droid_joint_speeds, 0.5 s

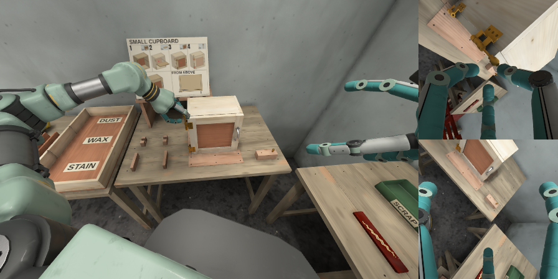R joints 91 48 -32 143 -124 121 -85, 373 -149 482, 58 46 -67, 70 -70 12, 142, tips 0 -82 147, 71 41 147, -71 41 147. L joints 92 68 -86 108 112 -69 -103, 544 295 291, 44 -39 -81, 88 37 30, 30, tips 0 23 147, 20 -12 147, -20 -11 147. Torso joints 406. Base. Head 19 45. Camera 102 27 663, 66 23 -71, 32 -95 0

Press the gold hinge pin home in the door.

[0.00, 0.00, 0.00, 0.00, 0.00, 0.00, 0.00, 0.00, 0.000, 0.000, 0.000, 0.000, 0.000, 0.000, 0.000, 0.000, 0.000, -0.03, 0.00, 0.00, 0.00, -0.03, 0.03, -0.02, 0.79, 0.000, 0.000, 0.000, 0.000, 0.000, 0.000, 0.000, 0.000, 0.000, 0.000, 0.000, 0.000, 0.000, 0.00, 0.00]
